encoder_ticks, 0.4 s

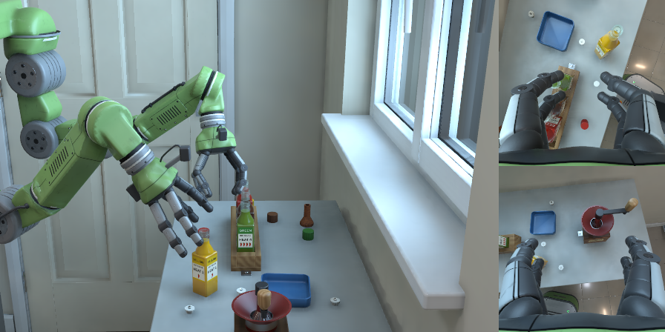R joints 2 3 63 73 54 -127 126, 639 -184 240, 60 12 -79, 20 -98 0, 126, tips 18 -74 147, 18 74 147, -18 74 147, -18 -74 147. L joints 1 4 78 43 76 -141 95, 595 121 195, 24 -34 -91, -86 -52 -3, 54, tips 18 35 146, 18 -35 147, -18 -35 147, -18 35 147. Torso joints 629. Base. Camera 1005 -1177 719, -24 92 -32, 97 26 1
2076,2083,2768,2875,2661,604,3477,126,18,-74,147,18,74,147,-18,74,147,-18,-74,147,2059,2093,2933,2543,2914,439,3125,54,18,35,146,18,-35,147,-18,-35,147,-18,35,147,629,0,0,2048

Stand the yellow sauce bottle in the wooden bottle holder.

2076,2083,2767,2875,2659,605,3476,126,18,-74,147,18,74,147,-18,74,147,-18,-74,147,1909,1904,2952,2736,2646,635,3341,54,18,35,146,18,-35,147,-18,-35,147,-18,35,147,630,0,0,2048
